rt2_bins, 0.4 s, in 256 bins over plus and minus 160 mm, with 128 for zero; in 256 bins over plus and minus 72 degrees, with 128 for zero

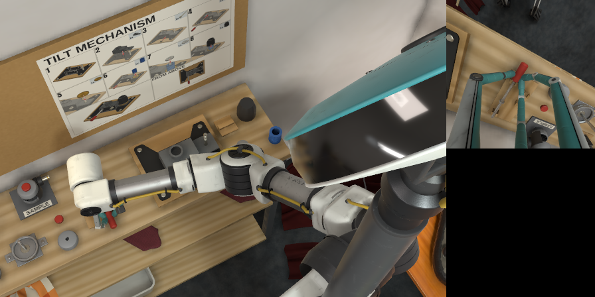R 592 132 27, 0 0 -100, 21 98 0, 9, tips 0 -20 199, 3 5 198, -4 5 198. Base. Camera -82 255 1610, 36 -28 -89, -62 -79 0

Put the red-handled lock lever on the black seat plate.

0 128 128 132 128 128 128 221 128 128 128 128 128 128 128 128 128 128 128 128
